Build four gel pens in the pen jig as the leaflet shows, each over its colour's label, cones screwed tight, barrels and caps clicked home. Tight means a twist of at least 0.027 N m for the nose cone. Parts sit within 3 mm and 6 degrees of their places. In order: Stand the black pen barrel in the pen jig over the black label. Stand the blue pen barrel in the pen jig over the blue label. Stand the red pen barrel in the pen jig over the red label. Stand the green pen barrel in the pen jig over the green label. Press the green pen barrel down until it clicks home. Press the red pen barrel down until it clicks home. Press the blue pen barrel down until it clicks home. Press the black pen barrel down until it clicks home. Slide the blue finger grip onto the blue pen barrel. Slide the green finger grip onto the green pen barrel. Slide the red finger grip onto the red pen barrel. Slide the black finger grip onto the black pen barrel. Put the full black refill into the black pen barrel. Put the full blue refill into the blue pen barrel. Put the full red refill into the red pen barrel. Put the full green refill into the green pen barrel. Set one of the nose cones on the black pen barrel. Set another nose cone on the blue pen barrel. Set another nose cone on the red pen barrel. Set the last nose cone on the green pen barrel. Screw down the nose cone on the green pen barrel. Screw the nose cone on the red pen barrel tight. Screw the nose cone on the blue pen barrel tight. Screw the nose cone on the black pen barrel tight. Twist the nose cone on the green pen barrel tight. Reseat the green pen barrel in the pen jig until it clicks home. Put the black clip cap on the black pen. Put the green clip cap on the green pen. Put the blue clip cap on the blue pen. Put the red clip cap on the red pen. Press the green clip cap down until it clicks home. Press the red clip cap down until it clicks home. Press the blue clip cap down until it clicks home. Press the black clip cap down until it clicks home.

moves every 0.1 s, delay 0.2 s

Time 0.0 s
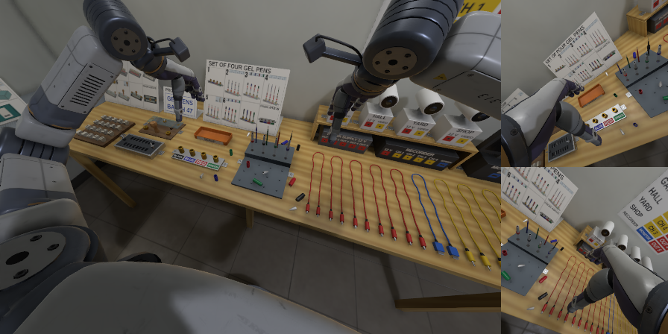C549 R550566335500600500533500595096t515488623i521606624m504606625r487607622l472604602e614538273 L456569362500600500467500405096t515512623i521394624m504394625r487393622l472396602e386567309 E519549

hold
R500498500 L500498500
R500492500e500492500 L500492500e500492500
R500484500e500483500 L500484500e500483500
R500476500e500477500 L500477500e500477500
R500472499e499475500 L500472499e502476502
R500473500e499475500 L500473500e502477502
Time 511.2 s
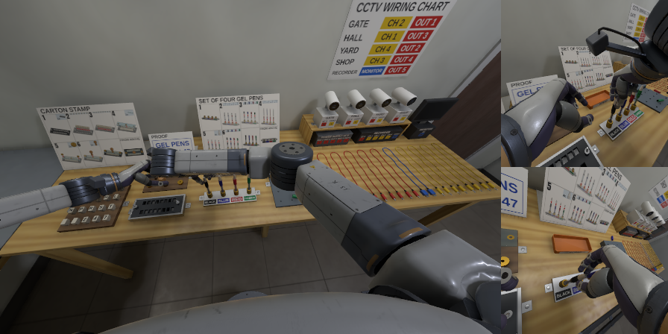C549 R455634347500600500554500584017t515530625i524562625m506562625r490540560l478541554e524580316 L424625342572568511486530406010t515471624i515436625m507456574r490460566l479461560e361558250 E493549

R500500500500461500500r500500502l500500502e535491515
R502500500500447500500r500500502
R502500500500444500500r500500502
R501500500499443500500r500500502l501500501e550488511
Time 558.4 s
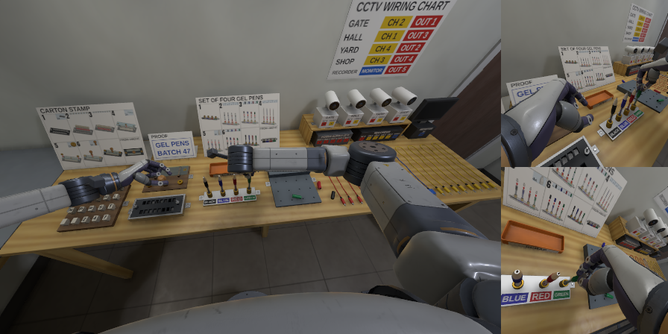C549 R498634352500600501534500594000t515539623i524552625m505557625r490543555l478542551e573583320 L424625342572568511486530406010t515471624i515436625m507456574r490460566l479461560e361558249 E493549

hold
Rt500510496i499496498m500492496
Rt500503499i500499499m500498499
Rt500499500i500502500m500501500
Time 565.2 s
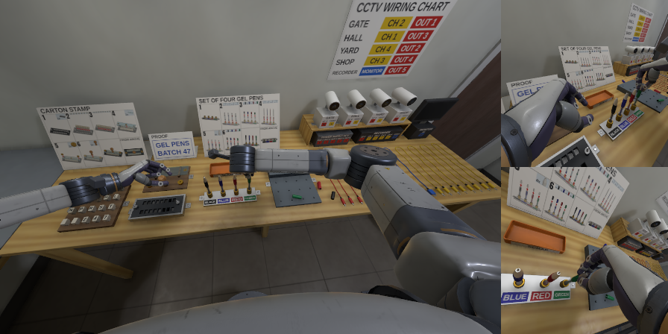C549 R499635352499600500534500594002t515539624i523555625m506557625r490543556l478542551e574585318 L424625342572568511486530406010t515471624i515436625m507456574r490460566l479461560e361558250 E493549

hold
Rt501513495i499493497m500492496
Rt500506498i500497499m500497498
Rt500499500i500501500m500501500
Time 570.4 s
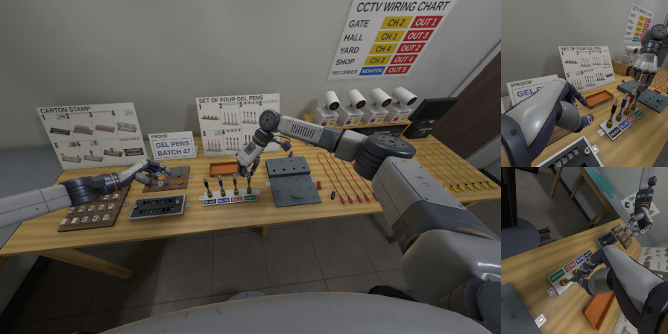C549 R499634353501600500412501453001t515538624i523552625m506557625r491541558l479540553e582578318 L424625342572568511486530406010t515471624i515436625m507456574r490460566l479461560e361558250 E493549

R500500499500543500500
R500500499500541501500
R500500499500540501500e509500495
R500501498500540500500
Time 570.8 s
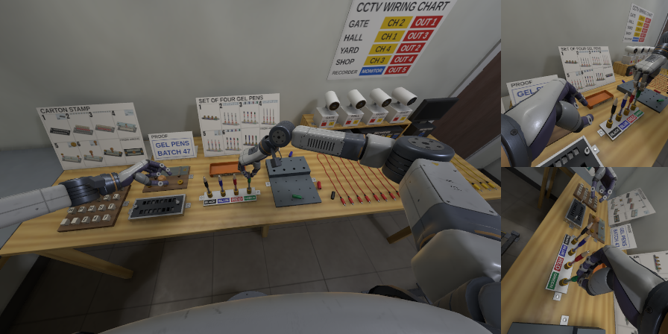C549 R499634353501600500401501517001t516539624i524552625m506557626r490542556l478541551e595574314 L424625342572568511486530406010t515471624i515436625m507456574r490460566l479461560e361558250 E493549

R499500499500541500500
R499500500500545500500
R499501500500550500500
R499500500500553499500
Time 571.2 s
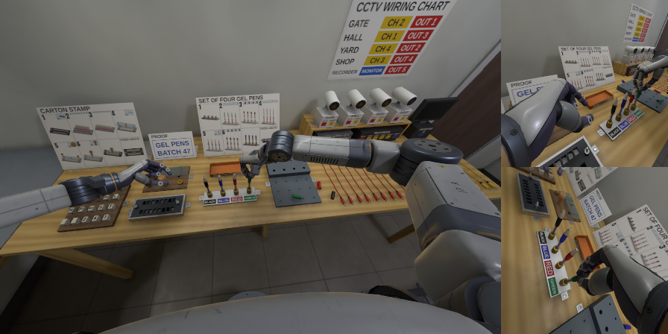C549 R499634352500600500426500567001t516539623i524552625m506557626r490542556l478541551e596576312 L424625342572568511486530406010t515471624i515436625m507456574r490460566l479461560e361558250 E493549

R498500500500553499500t500515494i498495498m499488494r500501499e459515513
R498501500500554499500
R499500500500551499500
R499500499500535499500
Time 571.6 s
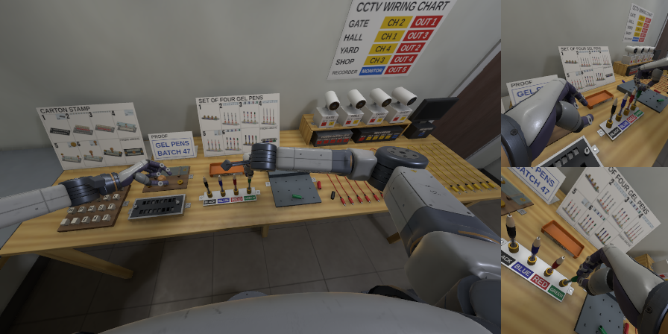C549 R499634352499600500496500600001t515539623i524552625m506557625r490542556l478542551e581585317 L424625342572568511486530406010t515471624i515436625m507456574r490460566l479461560e361558250 E493549

R500500499
R501501499499503499500
hold
hold
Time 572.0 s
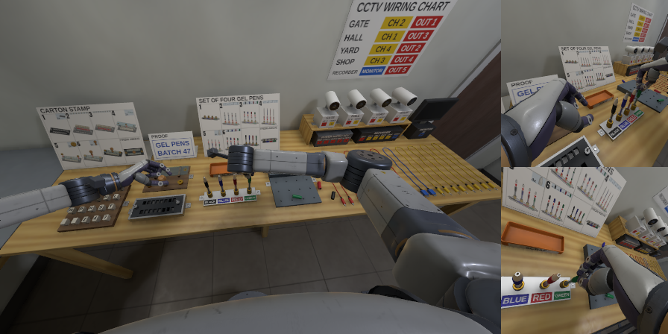C549 R499634352499600501536499593001t515539623i523552625m505557625r490543556l478542551e573588317 L424625342572568511486530406010t515471624i515436625m507456574r490460566l479461560e361558249 E493549

R499500500
hold
R499500500
hold
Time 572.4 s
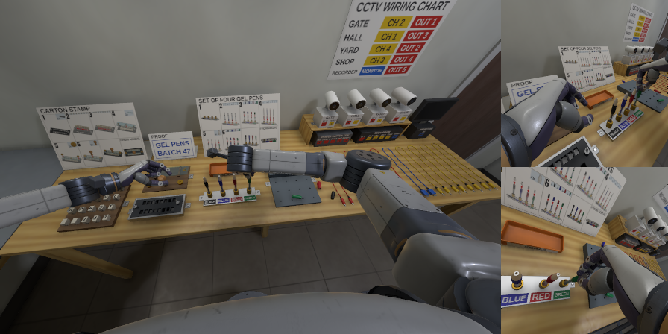C549 R499634352500600500536500593001t515539623i523552625m505557625r490543556l478542551e572588318 L424625342572568511486530406010t515471624i515436625m507456574r490460566l479461560e361558250 E493549

hold
Rt500511496i499496499m500490495
Rt500504498i500498499m500496498
Rt500499500i500501500m500501500
Rt500498500i500503500m500503500
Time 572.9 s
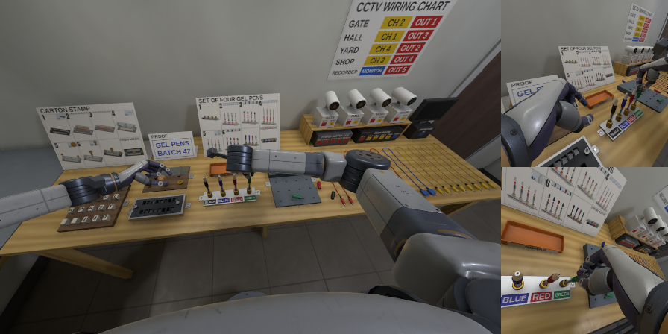C549 R498634352500600500536500593001t515539623i523552625m505557625r490543556l478542551e572588318 L424625342572568511486530406010t515471624i515436625m507456574r490460566l479461560e361558250 E493549

Rt500496500i500505500m500505500
Rt500494500i500509500m500506500r500498503l501498502
Rt500496501i500508500m501504500r500498506l501498506
Rm501501500r500499505
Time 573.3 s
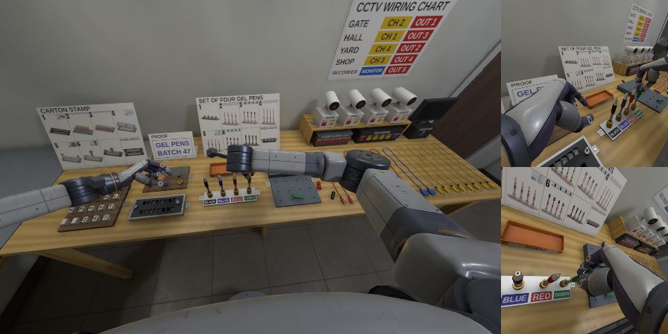C549 R498634352500600500536500593007t515536623i524555625m505560625r490543556l478542551e572588318 L424625342572568511486530406010t515471624i515436625m507456574r490460566l479461560e361558250 E493549

R500500500500498500500t500499501i500501501r500500502l500499503
R500500500500482500500r500500502l500500502e517492499
R500500500500462500500l500500502
R502500500500451500500r500500502
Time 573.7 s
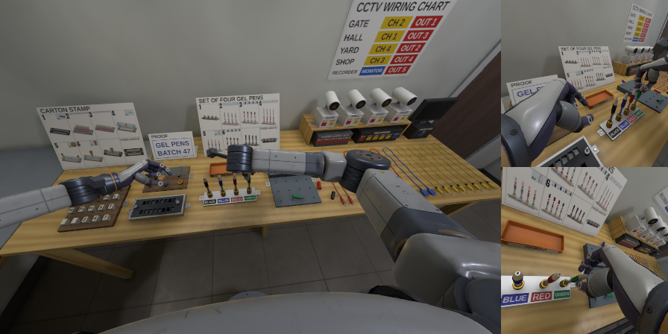C549 R498634352500600500535500594017t515531625i524563625m506563625r490541561l479539557e572588318 L424625342572568511486530406010t515471624i515436625m507456574r490460566l479461560e361558250 E493549

R502500500500447500500r500500502l500500502e544483489
R501499500500447501500r500500502
R500498501500447501500r500500502
R500499501500451501500e522477495
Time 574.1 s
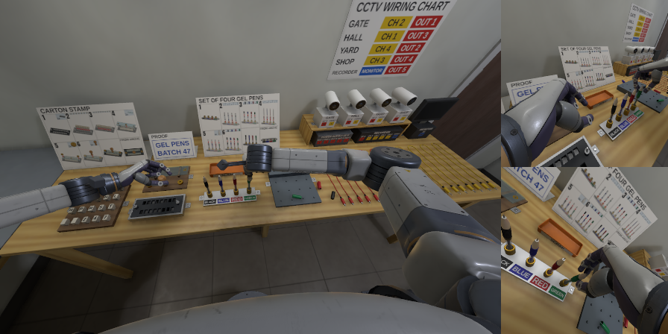C549 R498635352501600500466501594017t515531625i524563626m506563625r490541564l478539559e590581314 L424625342572568511486530406010t515471624i515436625m507456574r490460566l479461560e361558250 E493549

R501499501500456501500
R501499501500460501500e505480502
R501499502500461501500
R500498502500462501500
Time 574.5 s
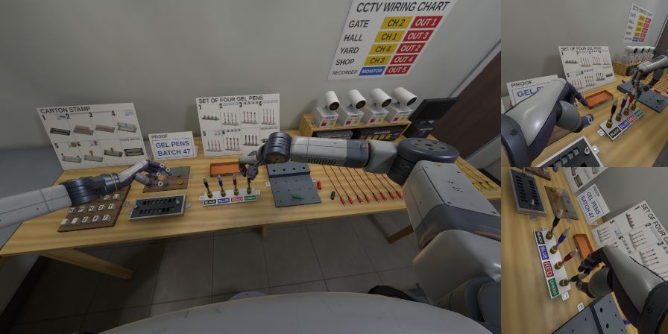C549 R499635352501600500415501553017t515531625i524563626m506563625r490541566l478539560e596573313 L424625342572568511486530406010t515471624i515436625m507456574r490460566l479461560e361558250 E493549

R499499502499460501500
R499500501499457501500e480518506
R499501501500454501500
R499501500500451500500
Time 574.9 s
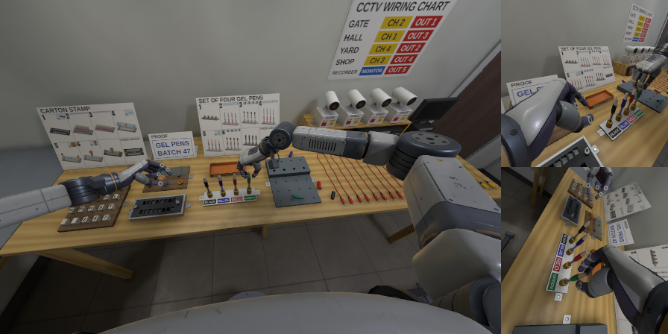C549 R499634353501600500400501502017t515531625i524563626m506563625r490541566l478539560e591575315 L424625342572568511486530406010t515471624i515436625m507456574r490460566l479461560e361558250 E493549

R499500501500448500500
R499500500500447500500e450496515
R499499500500453500500
R500499500500471499500
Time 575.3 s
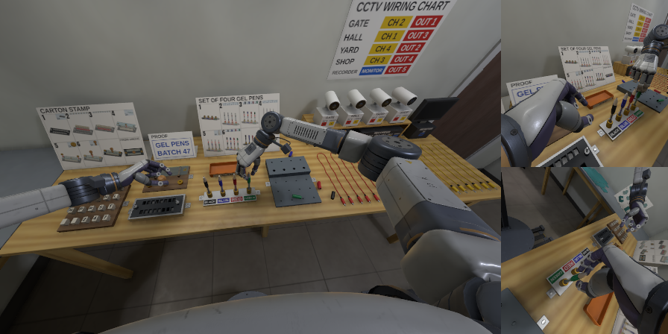C549 R498634353500600500417500445017t515531625i524563626m506563625r490541566l478539560e579578319 L424625342572568511486530406010t515471624i515436625m507456574r490460566l479461560e361558249 E493549

hold
hold
hold
hold
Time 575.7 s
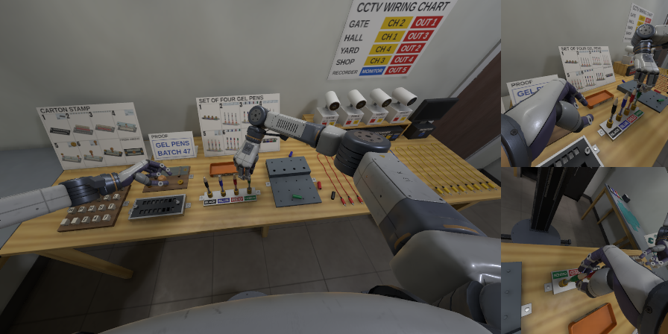C549 R499634353500600499448499415017t515531625i524563626m506563625r490541566l478539560e567576322 L424625342572568511486530406010t515471624i515436625m507456574r490460566l479461560e361558250 E493549

hold
Rt500506500i500493500m500495500
hold
Rt500506499i500493499m500495500
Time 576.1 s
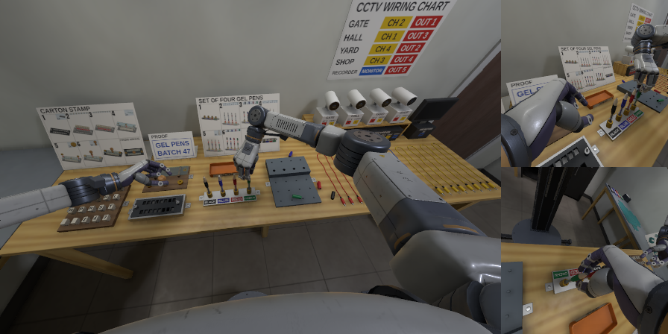C549 R499634353500600499448500415017t515531625i524562626m506563625r490541566l478539560e567576322 L424625342572568511486530406010t515471624i515436625m507456574r490460566l479461560e361558249 E493549

Rt500506499i500493499m500495500
Rt501501500i500498500m500495500
Rt501502499i499498499m500499499
Rt502510497i498495498m500497498r500500499l501500499
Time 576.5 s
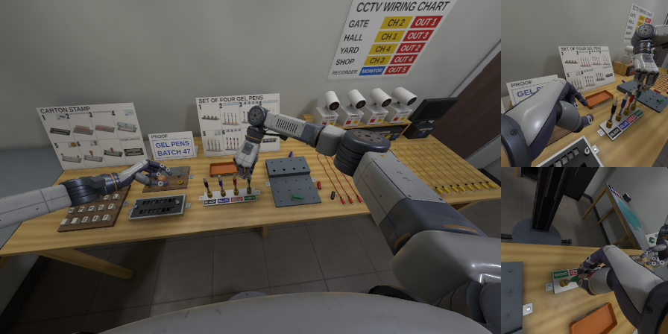C549 R498634353500600500448500415005t514536625i525555626m506557626r490541566l478539560e567576322 L424625342572568511486530406010t515471624i515436625m507456574r490460566l479461560e361558250 E493549

Rt502517494i498492497m500495497r500500497l501500497
Rt502517494i498492497m500494497
Rt501517494i498491497m499493497r500500497l501500497
R500500500500506500500t501512496i498492497m499494497r500500497
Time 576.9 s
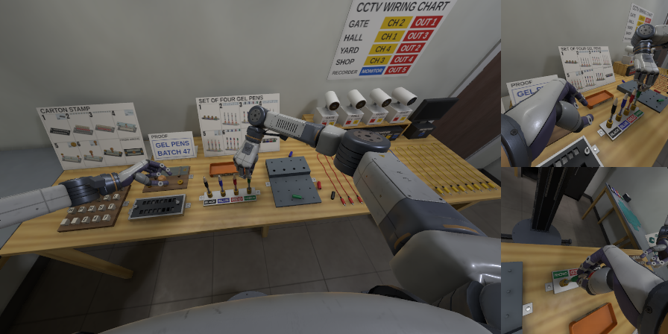C549 R498634353500600500448500415003t515538624i524555626m506556625r490541564l479539558e567576322 L424625342572568511486530406010t515471624i515436625m507456574r490460566l479461560e361558250 E493549

R500500500501525500500l500500498
R501500500501543500500r500500497l500500498
R502500500500551500500t502513495i498492497m500493497l500500498e550501486
R502500500500552501500t503515495i498491497r500501497l500501498
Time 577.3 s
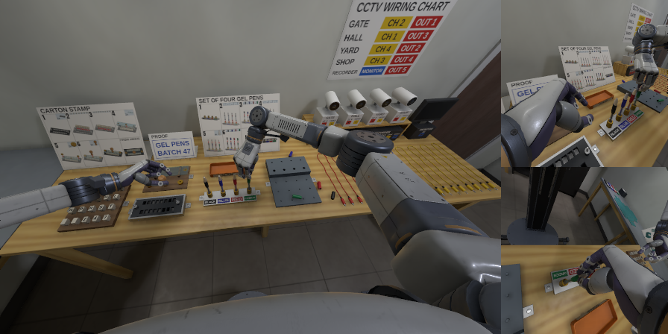C549 R498635353500600500437500422002t514539624i524554626m505556625r490540561l479539555e571577322 L424625342572568511487530406010t515471624i515436625m507456574r490460566l479461560e361558249 E493549

R501500499500550501500t503517493i498490496m500492496l500501498
R500500499500547501500e533488488
R499499499500544501500r500501499l500501499
R500499499500541500500m500491496l500501499e516490494
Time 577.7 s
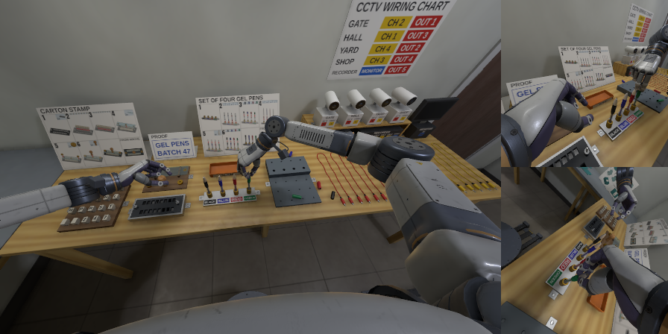C549 R499635353501600500400500490001t514539624i525553626m506556625r490541557l479540552e592575315 L424625342572568511486530406010t515471624i515436625m507456574r490460566l479461560e361558250 E493549

R500500499500540500500
R500500499500540500500t503517494r499501499l500501499
R500500499500540500500
R499500500500544500500
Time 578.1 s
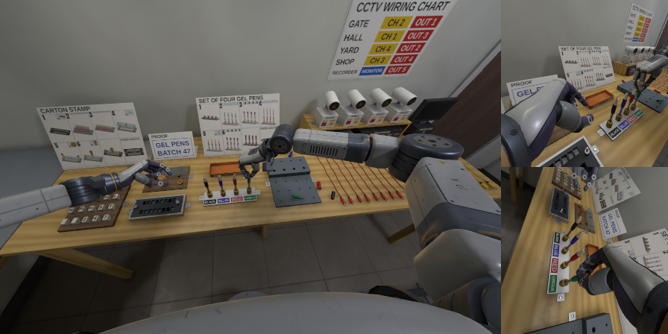C549 R499634352500600500411501546001t514539624i525553625m506556625r490542557l478541551e596573313 L424625342572568511486530406010t515471624i515436625m507456574r490460566l479461560e361558250 E493549

R498500500501549500500
R499500500501552500500
R499500500500553500500
R499500500500553499500e456517512
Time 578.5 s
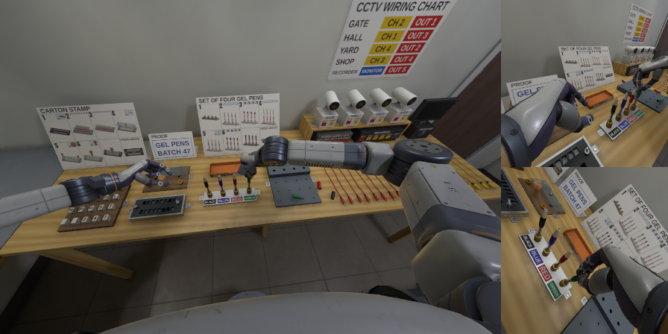C549 R499634352500600500448500585001t514539624i525553625m506556625r490543556l478542551e593578314 L424625342572568511486530406010t515471624i515436625m507456574r490460566l479461560e361558250 E493549

R499501500499553499500
R499501499499540499500
R499500499499520499500
R500500499500506498500
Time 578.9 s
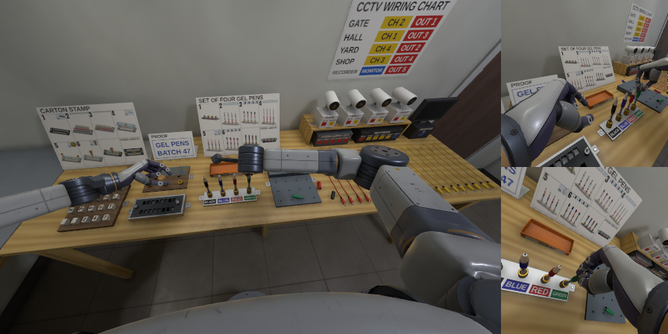C549 R498634352499600500527500596000t514539624i525553625m506556625r490543556l478542551e574586318 L424625342572568511486530406010t515471624i515436625m507456574r490460566l479461560e361558249 E493549

R501500500500501499500t503514495i497492497m500492496r500501500
Rt503511496i497493497m500493496
Rm500493497
hold
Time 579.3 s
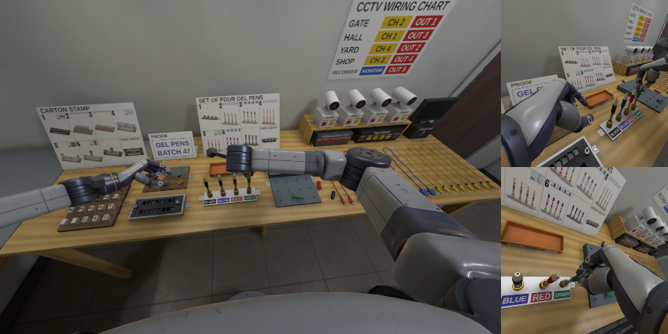C549 R498634352500600500536500593001t514539624i525553626m506556625r490543556l478542551e572587318 L424625342572568511486530406010t515471624i515436625m507456574r490460566l479461560e361558249 E493549

Rm500494497
hold
Rt502509497i498495498m500496498
Rt500503499i500498499m500499499
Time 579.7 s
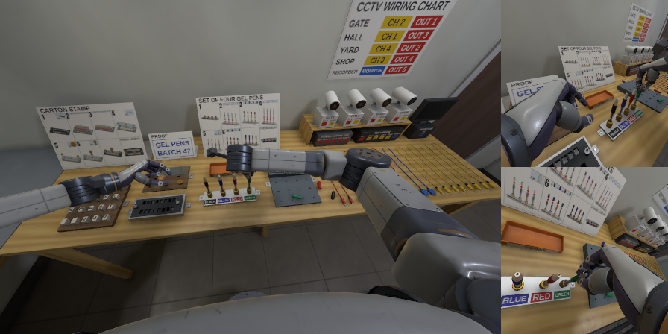C549 R498634352500600500536500593002t514538624i524554626m506556625r490543556l478542551e572587318 L424625342572568511486530406010t515471624i515436625m507456574r490460566l479461560e361558249 E493549

Rt500499500i500501500m500501500
Rt500497500i500503500m500503500
Rt500495500i500506500m500505500
Rt501491500i500512500m500510500r500500503l500499501
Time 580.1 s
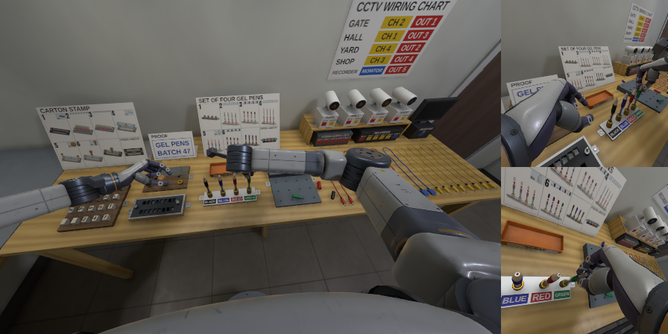C549 R498634352500600500536500593004t514537624i525555626m506557625r490543556l478542551e572587318 L424625342572568511486530406010t515471624i515436625m507456574r490460566l479461560e361558249 E493549

Rt501493500i499509500m500507500r500498506l501498505
Ri499504500m500503500r500496505l500498504
Rt500499500r500498505l501499506
Rr500499504
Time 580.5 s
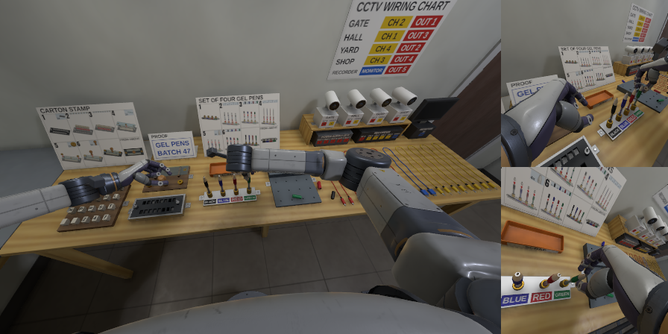C549 R498634352500600500536500593022t515529624i524566626m506566625r490542559l478541553e572587318 L424625342572568511486530406010t515471624i515436625m507456574r490460566l479461560e361558249 E493549

Rr500501503l501499504
Rr500500502
Rl500500501
hold
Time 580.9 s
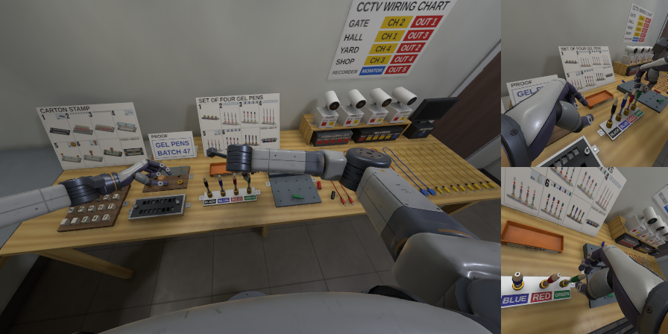C549 R498634352500600500536500593023t515528624i524566626m506566625r490540565l479539559e572587318 L424625342572568511486530406010t515471624i515436625m507456574r490460566l479461560e361558249 E493549

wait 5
R501500500t500504500i500494500m500496500
hold
Rt500504500i500494500m500495500
Rt500504500i500494500m500495500
Ri500494500m500495500
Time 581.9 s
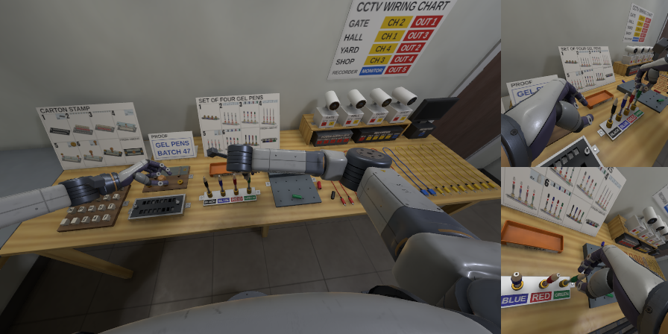C549 R499634352500600500536500593015t515531624i524560626m506562625r490540566l479539560e572587318 L424625342572568511486530406010t515471624i515436625m507456574r490460566l479461560e361558249 E493549

Rt500504500i500493499m500495500
Rt500502500m500495500
Rt500499500i500499499m500495500
Rt500502500i499498500m500499500
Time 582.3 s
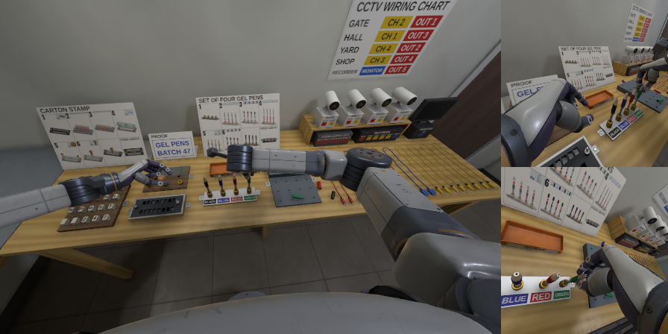C549 R499634352500600500536500593006t515534625i524554626m506555625r490540566l479539560e572587318 L424625342572568511486530406010t515471624i515436625m507456574r490460566l479461560e361558249 E493549

Rt501508498i499497499m500500499r500500499l500500499
Rr500500497l501500497
Ri499495499m500498499
Ri499495499m500497499r500500497l501500497
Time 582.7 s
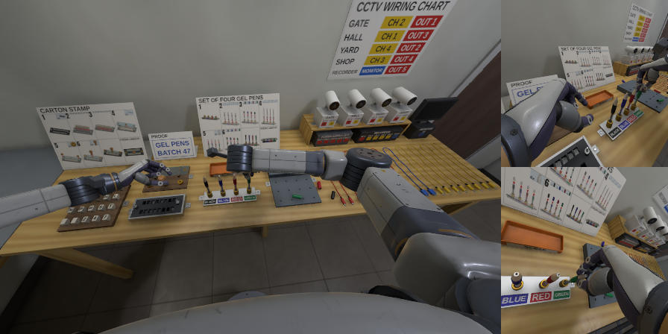C549 R499634352500600500536500593004t515535625i524554626m506555625r490540565l478539559e572587318 L424625342572568511486530406010t515471624i515436625m507456574r490460566l479461560e361558249 E493549

Rr500501497
Rl500501498
hold
R500499500
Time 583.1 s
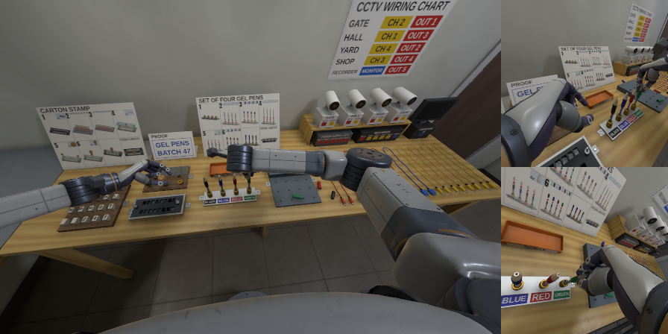C549 R499634352500600500536500593004t515535624i524553626m506554625r490541561l479540555e572587318 L424625342572568511486530406010t515471624i515436625m507456574r490460566l479461560e361558249 E493549

R500498500
R500497500
R500496500
hold
R500498500
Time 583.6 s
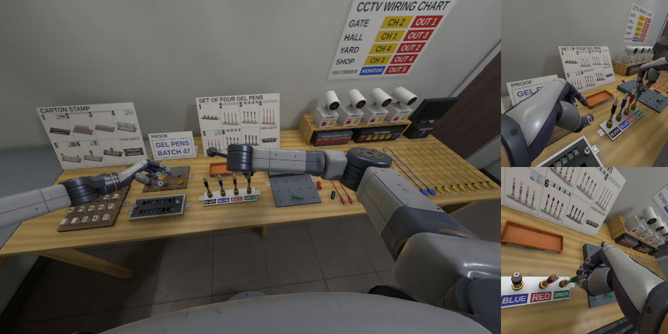C549 R499633352500600500536500593004t515535624i524553626m506554625r490541561l479540555e572587318 L424625342572568511486530406010t515471624i515436625m507456574r490460566l479461560e361558249 E493549

hold
hold
hold
hold
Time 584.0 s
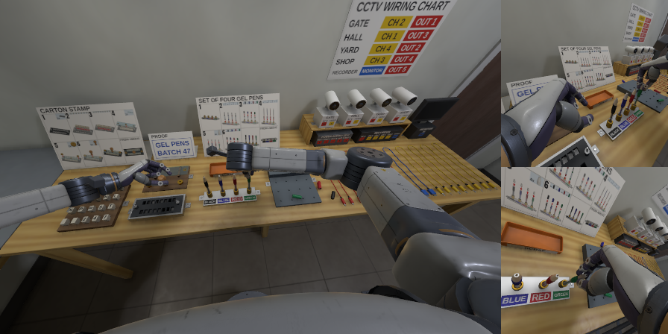C549 R499633352500600500536500593004t515535624i524553626m506554625r490541561l479540555e572586318 L424625342572568511486530406010t515471624i515436625m507456574r490460566l479461560e361558249 E493549

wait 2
R500493500i498495498m500497499r500501499l500500499
R500486500t501507498r500501498e500491503
R500483500t502508498l500501498e499488504
R500485500r500501498
R500491499
R500496500
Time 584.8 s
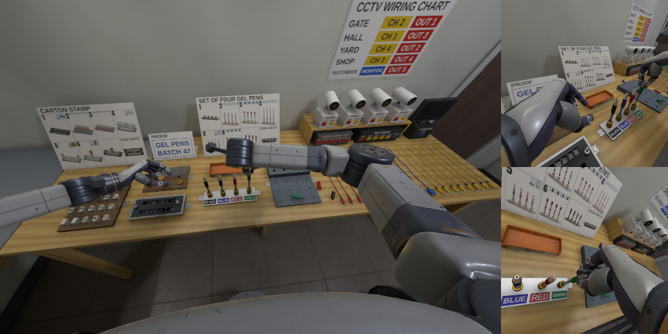C549 R499628352500600500536500593004t515535624i524553626m506554625r490542559l478541553e572583320 L424625342572568511486530406010t515471624i515436625m507456574r490460566l479461560e361558250 E493549

hold
hold
hold
hold
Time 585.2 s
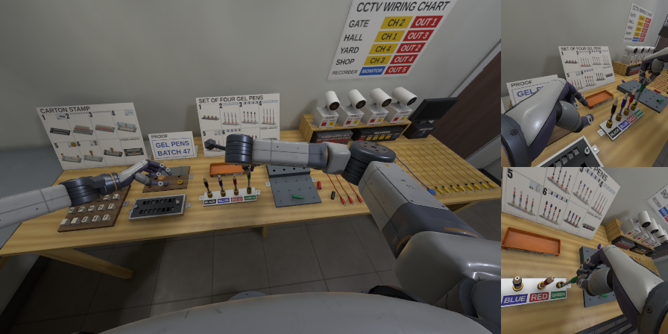C549 R498626352500600500536500593004t515535624i524553626m506554625r490542558l478541553e572583320 L424625342572568511486530406010t515471624i515436625m507456574r490460566l479461560e361558249 E493549

hold
R499502500502500499500
R499503499504500499500
R499502499504500499500
hold
R500502500t500507498i499494498
